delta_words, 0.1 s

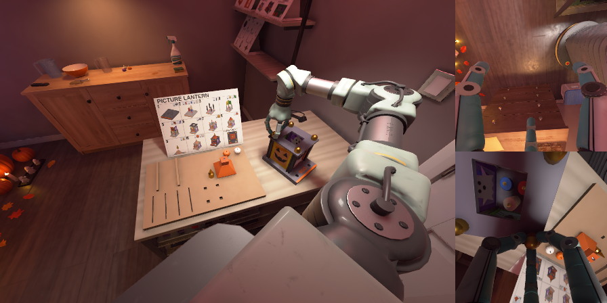R 213 475 574, 0 100 1, -93 0 -35, 19, tips 0 -17 146, 16 9 146, -15 9 146. L -567 377 -188, 0 100 0, 76 0 65, 142, tips 0 82 147, 71 -41 147, -71 -41 147. Base. Head -40 46. Camera 654, 0 72 70, 100 0 0

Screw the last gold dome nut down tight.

R left 1 up 1 cw 35 close 15t500509496i488493494m511494494 L right 0 B500500500
